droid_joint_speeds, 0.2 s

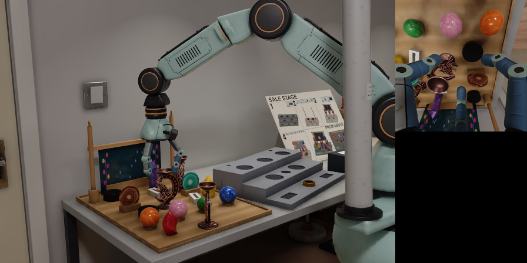R joints -39 42 77 -3 59 -19, 463 379 143, -1 -1 -100, 50 87 -1, 72, tips 0 -44 147, 38 22 146, -38 22 146. Torso joints 319. Base. Camera -583 952 469, 81 -55 -18, -56 -83 -2

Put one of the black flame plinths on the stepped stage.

[-0.10, 0.47, -0.34, -0.01, -0.13, 0.11, 0.49, 0.000, 0.000, 0.000, 0.000, 0.000, 0.000, 0.000, 0.000, 0.000, 0.000, 0.000, 0.000, 0.00]
